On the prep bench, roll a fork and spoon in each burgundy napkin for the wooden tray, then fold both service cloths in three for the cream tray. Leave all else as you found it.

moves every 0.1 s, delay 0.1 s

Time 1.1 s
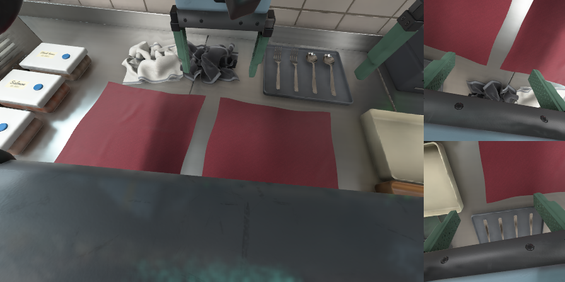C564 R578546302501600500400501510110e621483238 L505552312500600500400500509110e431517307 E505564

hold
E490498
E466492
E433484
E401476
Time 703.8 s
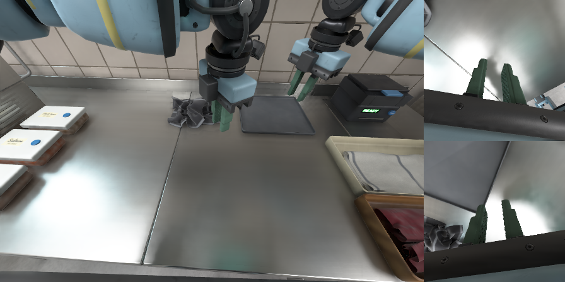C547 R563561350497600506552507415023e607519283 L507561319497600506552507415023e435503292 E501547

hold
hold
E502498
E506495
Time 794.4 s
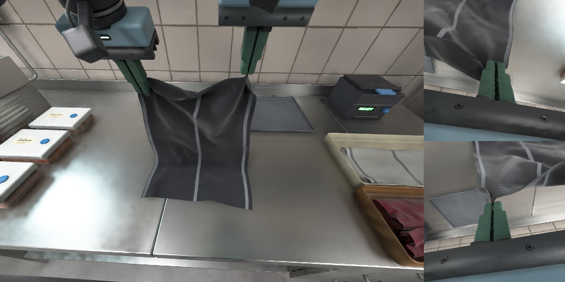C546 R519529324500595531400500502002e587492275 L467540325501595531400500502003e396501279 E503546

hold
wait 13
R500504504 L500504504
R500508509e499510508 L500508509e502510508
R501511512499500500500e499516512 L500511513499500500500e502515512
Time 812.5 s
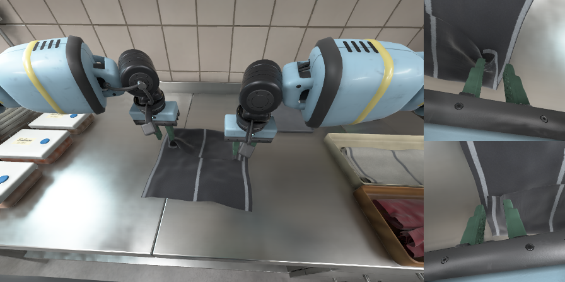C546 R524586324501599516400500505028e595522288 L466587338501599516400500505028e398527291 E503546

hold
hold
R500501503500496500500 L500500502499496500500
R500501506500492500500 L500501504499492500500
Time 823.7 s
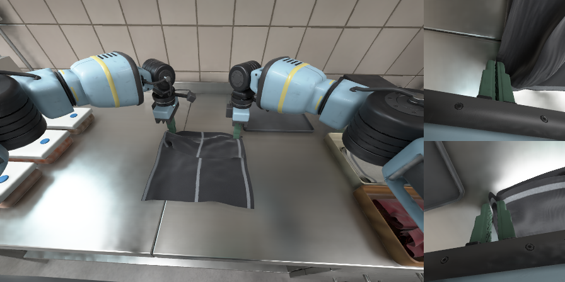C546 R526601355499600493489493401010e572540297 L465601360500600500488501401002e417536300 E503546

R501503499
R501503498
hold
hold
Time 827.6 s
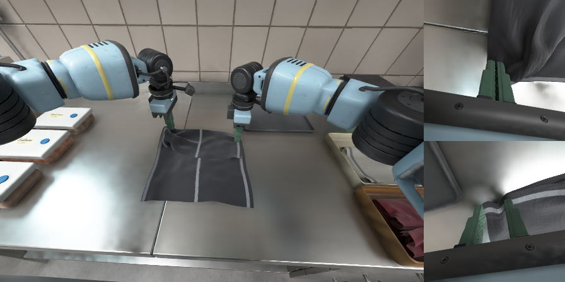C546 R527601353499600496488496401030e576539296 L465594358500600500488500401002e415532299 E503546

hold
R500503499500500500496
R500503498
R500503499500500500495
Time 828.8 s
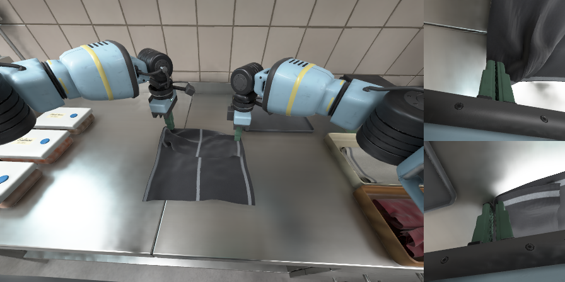C546 R527601351499600496488496401007e577539296 L465594358500600500488500401002e415532299 E503546

hold
hold
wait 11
R500500499 L500498500
R501498498501500500500 L500496499
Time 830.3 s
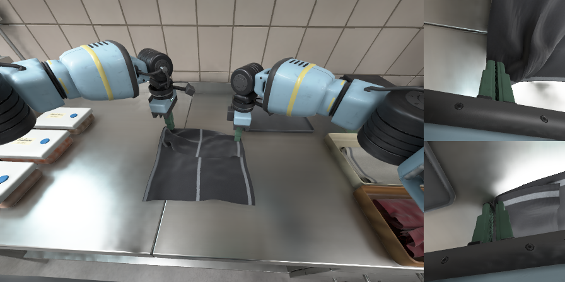C546 R526601351499600496488496401007e578539296 L465594358500600500488500401002e415532299 E503546

R501494498502500500500 L500494498
R501491499502500500500 L500493498
R500489498502500500500 L499491497
R500487497e503490499 L499489496
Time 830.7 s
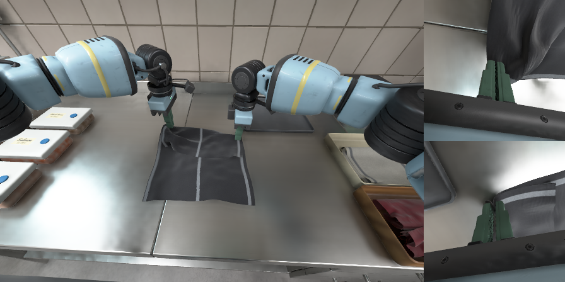C546 R527598350500600499488499401007e579538295 L465591358500600500488500401002e414531299 E503546

R500484496501500499500e504487497 L499486495
R500482495e504487497 L499483494
R500481492 L499479493
R500478491 L499477492
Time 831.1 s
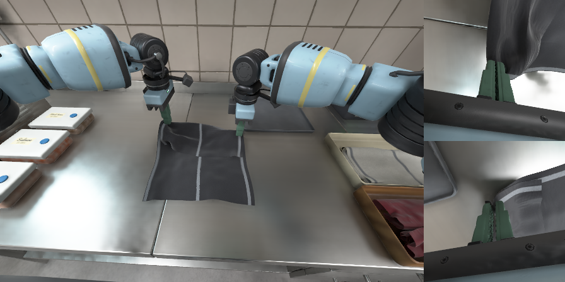C546 R527591348500600500488500401007e581532294 L464584355500600500488500401002e412527298 E503546

R499477490 L499476490
R499477490 L499477489
R499478490 L499477490
R499478489 L499478490
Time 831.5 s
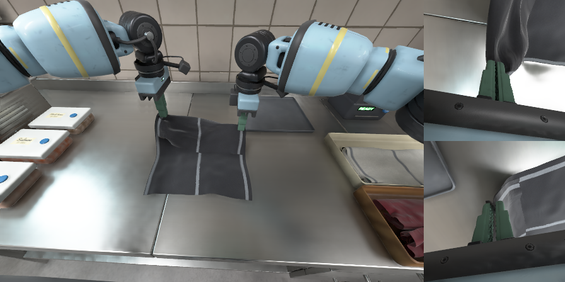C546 R526580344500600500488500401007e584527293 L464573351500600500488500401002e410522296 E503546

R499479489 L499479490
R500480490e503487496 L498480490
R500482491e504487495 L498481490
R499483491 L499483491
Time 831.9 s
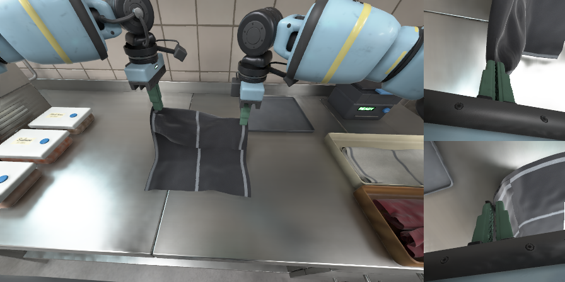C546 R526571339500600500488500401007e585522291 L463564346500600500488500401002e408518293 E503546

R499485491 L499485492
R499487493 L499488493
R499493496 L499492496
hold
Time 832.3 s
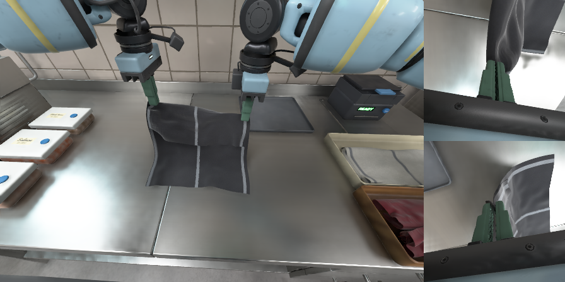C546 R525565336500600500488500401006e586519290 L463558343500600500489500401002e406515292 E503546

hold
hold
hold
hold
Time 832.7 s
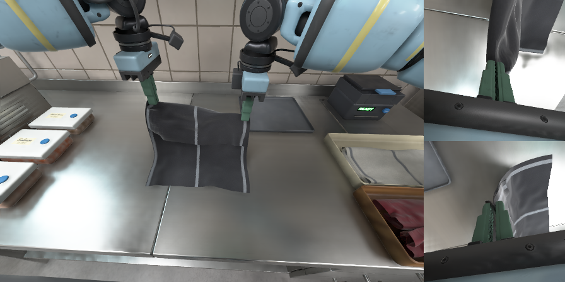C546 R525565336500600500488500401006e586519290 L463558343500600500489500401002e406515291 E503546

hold
hold
hold
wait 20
R501495498 L500496498
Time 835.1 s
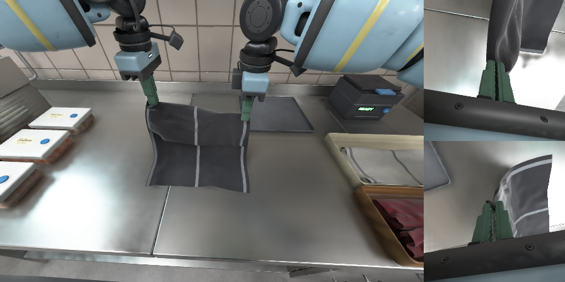C546 R525565336500600500488500401006e586519290 L463558343500600500489500401002e406515291 E503546

R501491495 L501491495
R501488494 L501488494
R501487494500499500500 L500488494
R501487493 L500487493e500489495
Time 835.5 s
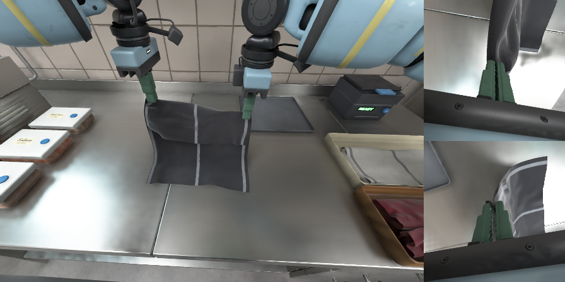C546 R526562334500600500488500401006e587517289 L463555341500600500489500401002e406513291 E503546

R501486493 L500486493e500489495
R501485493 L501484492
R501484493 L501484492
R501484492 L500484492
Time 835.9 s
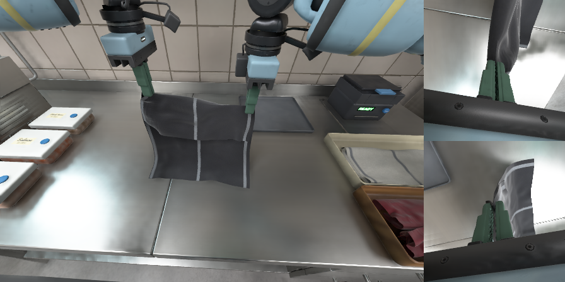C546 R526556331500600500489500401006e588514288 L463549338500600500489500401002e405509289 E503546

R501484492e501489495 L500484492500499500500
R501484493e501488494 L501483492
R502483494500499500500 L502482492500499501500
R505482495500498500500 L504482490500498501500
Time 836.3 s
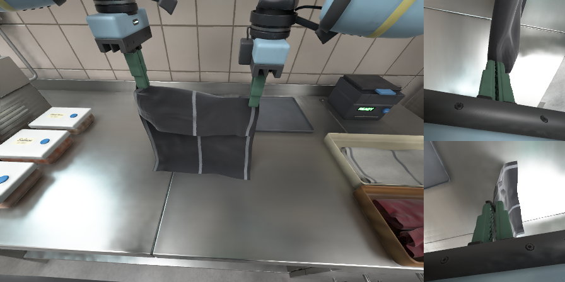C546 R526549328500600500489500401006e589510286 L463541335500600500489500401002e405506287 E503546

R508481495500497500500 L507482489500497500500
R511480496500496500500 L510481488500496500500
R513481499500495499500 L513481488500495500500
R516483501500494499500 L515482488500495500500
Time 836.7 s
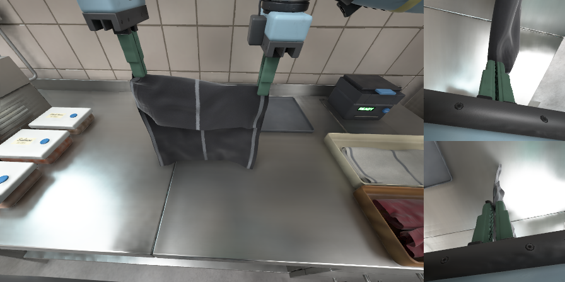C546 R529541326500600500493500400006e590507283 L466534330500600500493500400002e407502285 E503546

R517484502500494500500 L516484488499494500500
R518487503500494500500 L518487489500493500500
R518491505500493500500 L519490490500493500500
R518493506500493500500e507498496 L519493491500494500500
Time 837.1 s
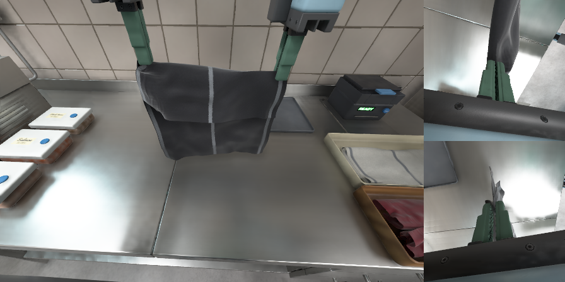C546 R537533326500600500503500400006e593505282 L474526325500600500503500400002e413497284 E503546

R518494507500494499500e506498496 L520494492500494500500
R519495507500493499500e506500497 L521495492500493500500
R521496507500493500500e508502497 L523496492500493500500
R522496508500493500500e508501496 L524496492500493499500e518491497
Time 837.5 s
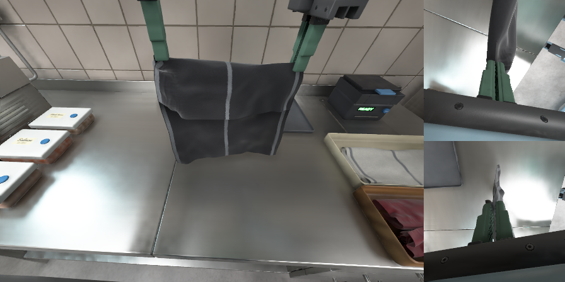C546 R545530329500600500513500401006e596505280 L483523321500600500513500401002e419494284 E503546

R522496509500493500500e507497494 L525496491500492499500
R521497508500492499500e506495494 L525497491500492500500
R521497508501492499500e506497495 L526498492500493500500
R522498509501493500500e506500497 L527498493500493500500
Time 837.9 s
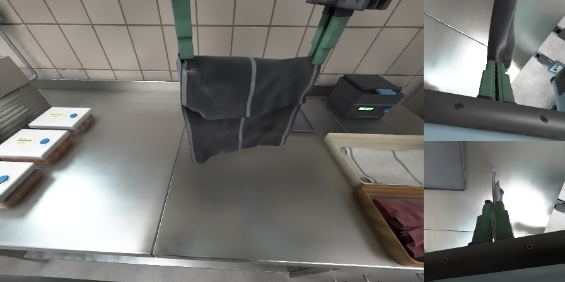C546 R555529333500600500525500403006e599504278 L494522317500600500525500403002e428490283 E503546

R522498509500493500500 L527498493500493500500
R521498508500493500500 L526498493500493500500
R520499508500493500500 L525499494500493500500
R518499508500493500500 L524499494500493500500
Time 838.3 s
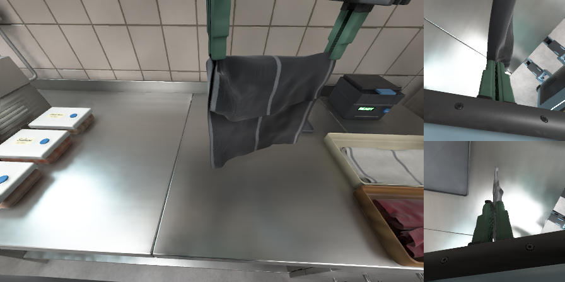C546 R564528336500600500535500406006e601505277 L505521314500600500535500406002e438488282 E503546

R517500508500494499500 L523499495500494500500
R516500507500495499500 L521500496500494500500
R514500506500495500500 L518500496500495500500
R508500503 L510500497
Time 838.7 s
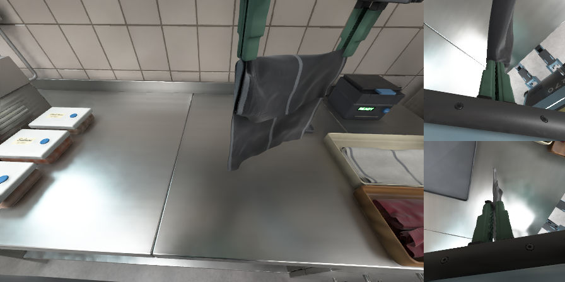C546 R572527340500600500544500410006e602506277 L516520311500600500544500410002e448488281 E503546

R502500501 L503500499
hold
hold
hold
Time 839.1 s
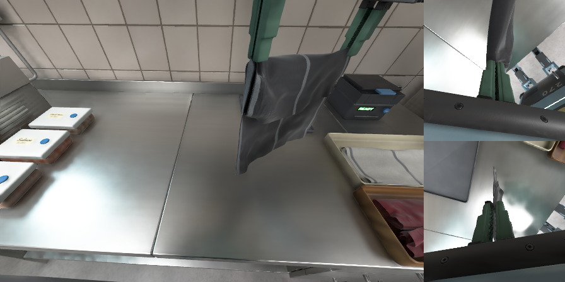C546 R574527340500600500546500411006e602506277 L518520311500600500546501411002e451488281 E503546

hold
hold
hold
hold
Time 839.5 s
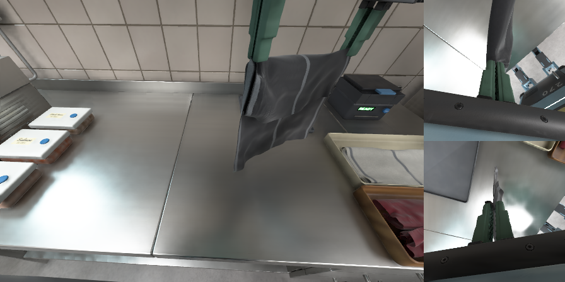C546 R574528340500600500546500411006e602506277 L518520311500600500546500411002e451488281 E503546

hold
hold
hold
hold
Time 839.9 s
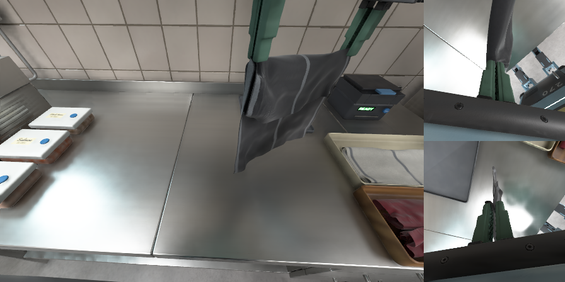C546 R574528340500600500546500411006e602506277 L518520311500600500546500411002e451488281 E503546

hold
hold
hold
hold
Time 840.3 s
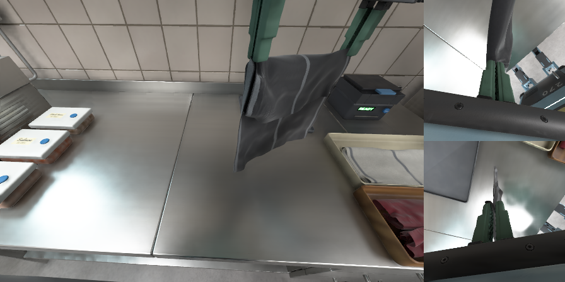C546 R574527340500600500546500411006e602506277 L518520311500600500546500411002e451488281 E503546

hold
hold
hold
hold
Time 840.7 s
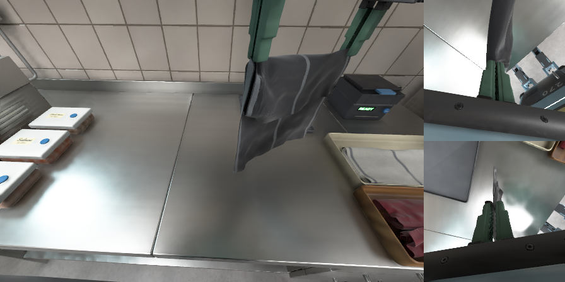C546 R574527340500600500546500411006e602506277 L518520311500600500546500411002e451488281 E503546

hold
hold
hold
hold
hold
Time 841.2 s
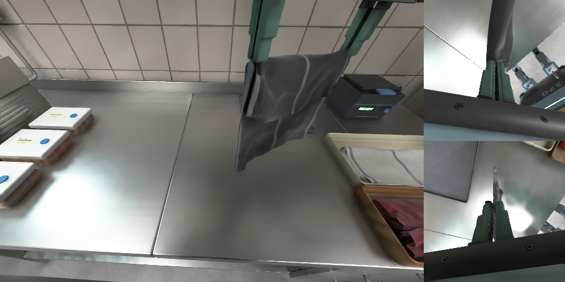C546 R574527340500600500546500411006e602506277 L518520311500600500546500411002e451488281 E503546

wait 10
R506500489 L505500490
R508500484 L508500484
R497499506e492496503 L498499505
R485499529 L485500529
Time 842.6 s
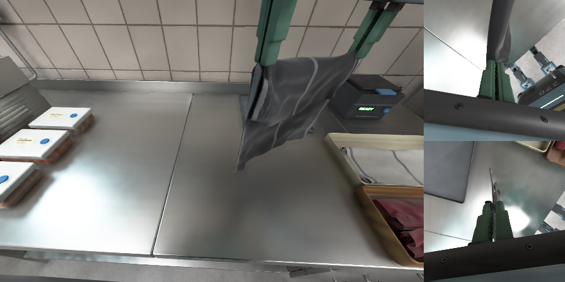C546 R576528337500600500546500411006e606507275 L520520307500600501546501411002e451487280 E503546

R489501518 L488502519499499499500
R503502492 L503501492
R515499475 L515498474
R514498477 L514498476
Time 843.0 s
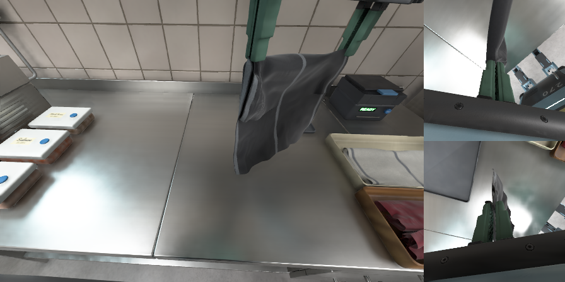C546 R575528340500600500546499411006e602506277 L519521310501600500546500411002e450489281 E503546

R497500507 L496500507
R482501532 L482501533
R487502519 L488502520
R504501491e512498492 L504501490e501495495
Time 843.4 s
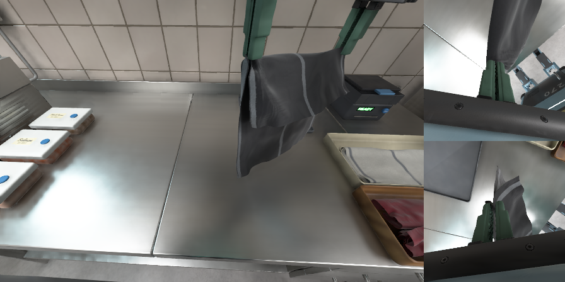C546 R572528344500600499546499411006e600506279 L516521314500600500547499412002e451489282 E503546

R516498474 L516498473
R514498477 L513498477
R496500508 L496500508
R482501533 L482501533
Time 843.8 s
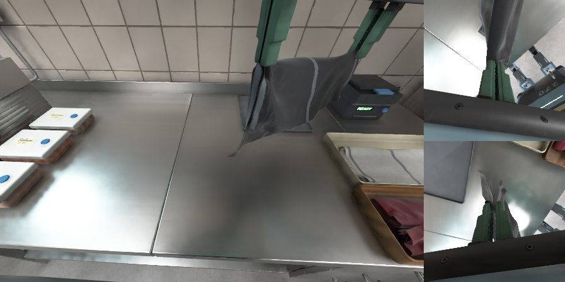C546 R576527337500600500546501411006e606506276 L520520308500600501546501411002e450487281 E503546

R488502519 L488502519
R504501491 L503500491
R511498483 L510498483
hold
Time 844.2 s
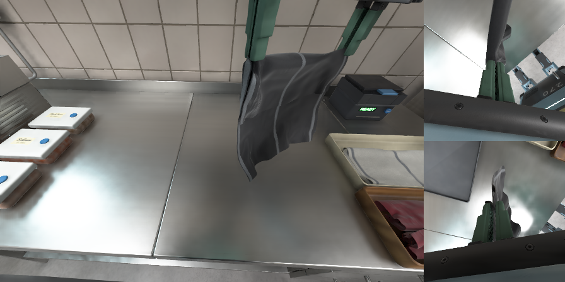C546 R574528341500600500546500411006e601506278 L518520311500600500546500411002e450489281 E503546

hold
L497501503
hold
hold
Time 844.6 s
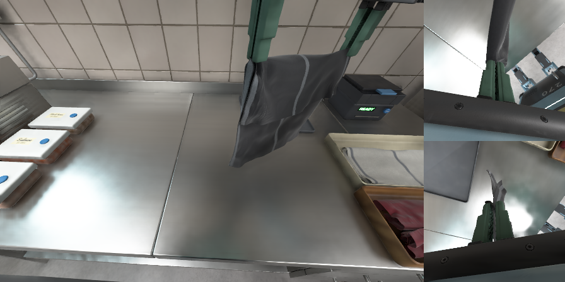C546 R574528340500600500546500411006e603506277 L518521311500600500546500411002e451488281 E503546

hold
hold
hold
hold
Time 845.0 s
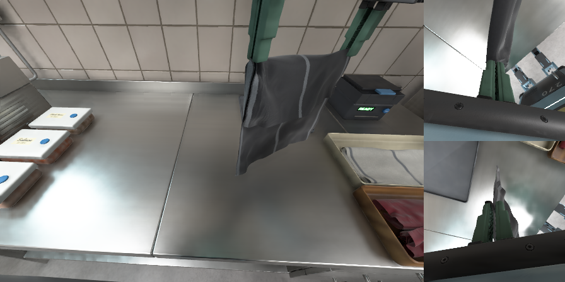C546 R574528340500600500546500411006e603506277 L518520311500600500546500411002e450488281 E503546

hold
hold
hold
hold
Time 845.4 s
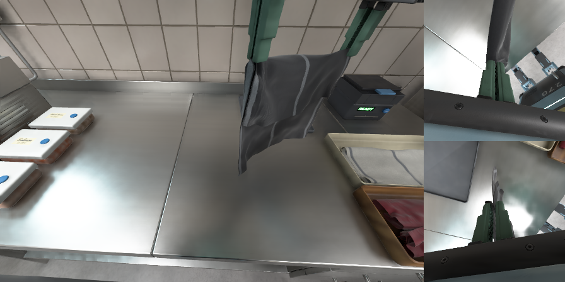C546 R574528340500600500546500411006e602507277 L518520311500600500546500411002e450488281 E503546

hold
hold
hold
hold
